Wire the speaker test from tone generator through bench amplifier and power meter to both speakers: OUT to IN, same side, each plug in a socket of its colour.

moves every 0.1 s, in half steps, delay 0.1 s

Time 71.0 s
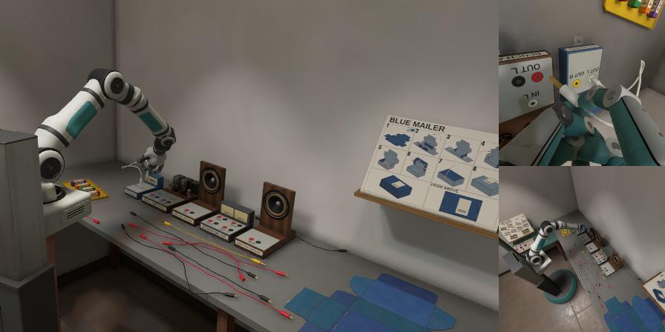C517 R397650681457578545510454588020t500522612i508496642m484483584r494505642l485495646e385540581

R551486524528526505500
R547498524526528501500
R540510524523530502500
R528530520519530501500
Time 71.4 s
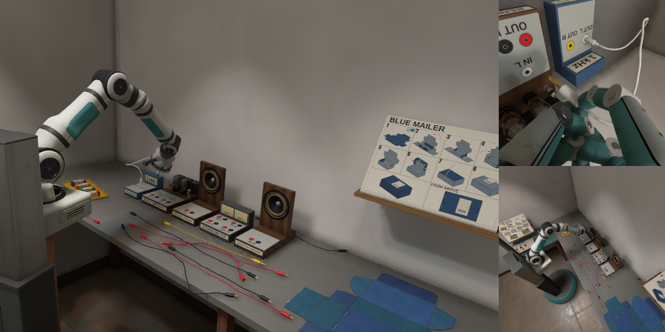C517 R409647688466565568527438574020t500522611i508496642m484483584r494505642l485495646e389540579

R516548516513530499500
R505560511507528497500
R495560507502522497500
R494546505501516498500
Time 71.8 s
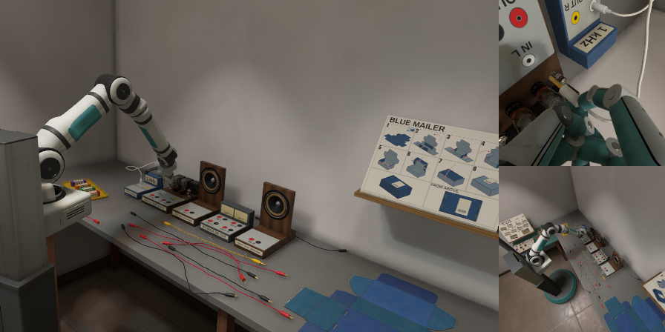C517 R413659692483558580542431559020t500522611i508496642m484483584r494505642l485495646e389547584

R496528502501510498500
R498514499
R500502497500502500500
hold
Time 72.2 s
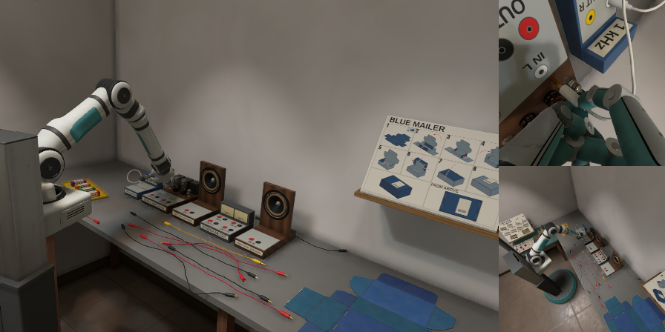C517 R413665693489558581545431556020t500522611i508496642m484483584r494505642l485495646e389549586

hold
hold
R498506499493500500500
R498514499487500498500
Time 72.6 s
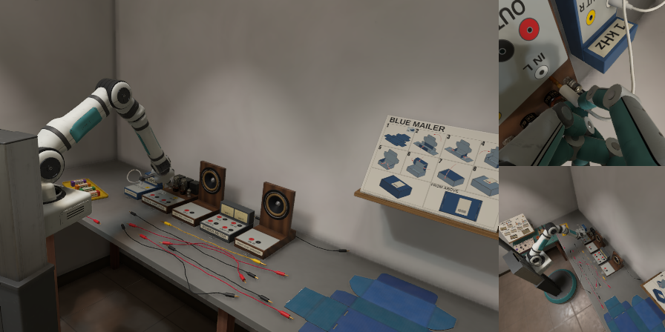C517 R412665693489560579546432557020t500523611i508496642m484483584r494505642l485495646e388549586

R499514502
R502510504497500500500
R504506505
R505506503
